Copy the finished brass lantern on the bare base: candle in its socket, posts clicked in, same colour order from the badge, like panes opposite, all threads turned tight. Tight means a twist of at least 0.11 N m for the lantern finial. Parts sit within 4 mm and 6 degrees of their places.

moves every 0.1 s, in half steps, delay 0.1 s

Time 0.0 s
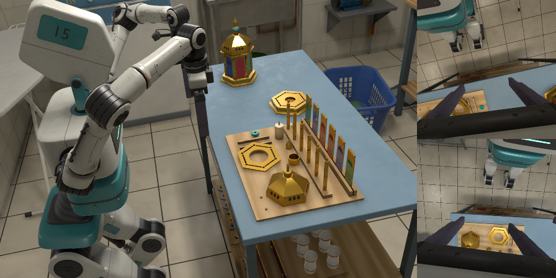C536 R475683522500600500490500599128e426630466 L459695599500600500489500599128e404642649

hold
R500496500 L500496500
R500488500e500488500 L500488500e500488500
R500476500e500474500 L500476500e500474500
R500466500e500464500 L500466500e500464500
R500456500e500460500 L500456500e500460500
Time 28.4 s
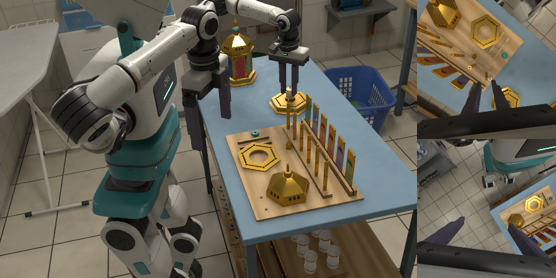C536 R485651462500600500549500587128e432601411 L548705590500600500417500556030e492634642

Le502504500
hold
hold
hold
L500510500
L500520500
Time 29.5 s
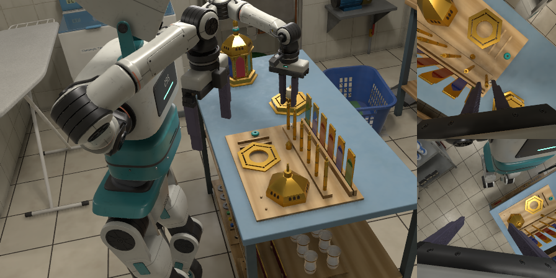C536 R485651462500600500549500587128e432601411 L547717590500600501417499556030e494637641

L500520500
L500508500
L500502500
hold
L500500500500500500470
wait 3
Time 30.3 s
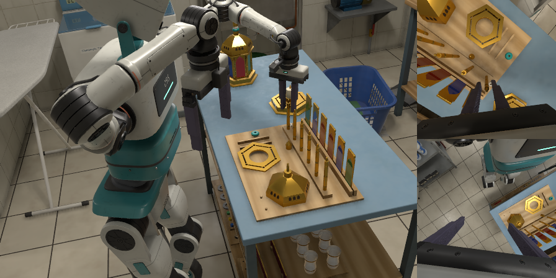C536 R485651462500600500549500587128e432601411 L547721590500600501417499556030e494639641

hold
hold
hold
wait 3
L500486500
L498472504
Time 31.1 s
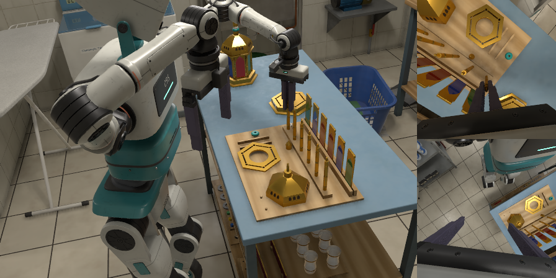C536 R485651462500600500549500587128e432601411 L547721590500600501417499556011e495639641

L491458522500498500500
L481450544500494500500
L468458571500492500500
L460470591500492500500
L464476599500490500500
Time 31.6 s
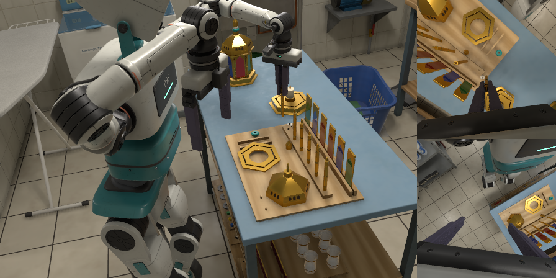C536 R485651462500600500549500587128e432601411 L542710602500600500415500552011e486638648

L472478601500490502500
L488478602502490502500
L506478604502490502500
L526478601502490500500e488496504
L542480597502490500500
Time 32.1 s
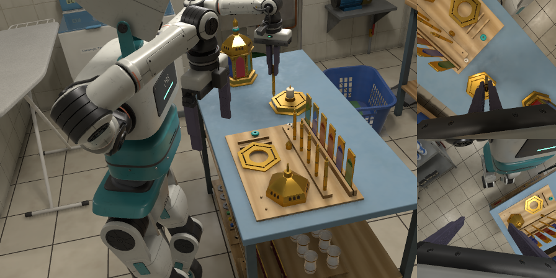C536 R485651462500600500549500587128e432601411 L539703631500600500410500544011e470644659

L552492593502490500500
L556510587502490498500
L546538567504490498500
L531560543504492498500
L517556522502494498500
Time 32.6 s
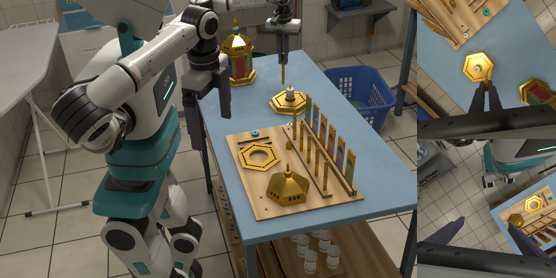C536 R485651462500600500549500587128e432601411 L551707653499600500406499535011e476642656

L508538506
L502518500
hold
hold
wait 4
L500508500
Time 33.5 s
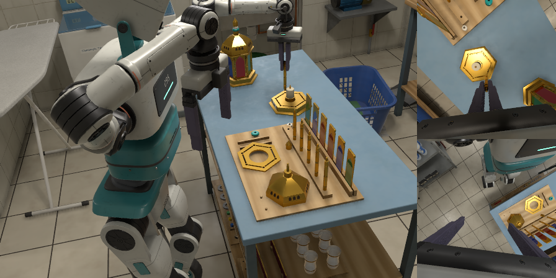C536 R485651462500600500549500587128e432601411 L553714655500600501406500533011e477643655

L500516500
L500518500
L502516500
L500510500
hold
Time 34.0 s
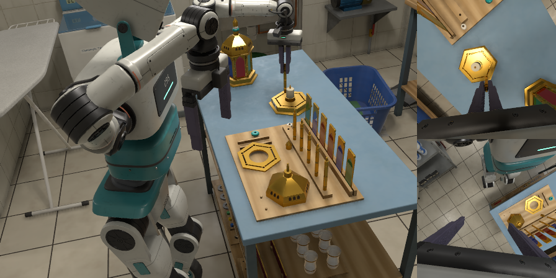C536 R485651462500600500549500587128e432601411 L553718655500600501406500533011e478644655

L500500500
hold
L500502498
L500510498
L500520500
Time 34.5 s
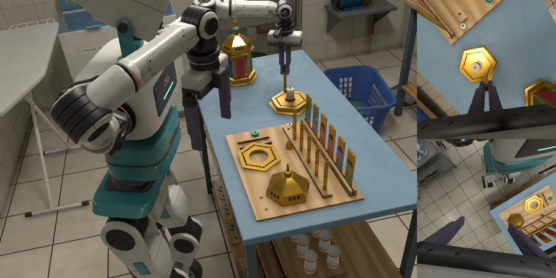C536 R485651462500600500549500587128e432601411 L553719655500600501406500533011e478644655

L500528500
L500538502
L500538500
hold
hold
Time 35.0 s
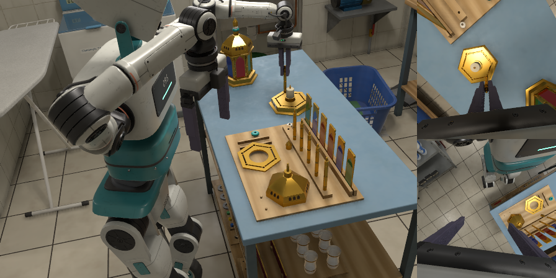C536 R484651462500600500549500587128e432601411 L553720655501600501406500533011e478645655

hold
L500522500
L500514500e500494500
L500506500
L500498500
L500496498
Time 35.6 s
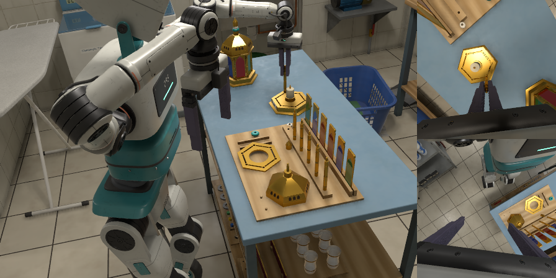C536 R485651462500600500549500587128e432601411 L553720655500600501406500533011e478644655

hold
hold
L500496498500500500520
hold
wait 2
L500502502
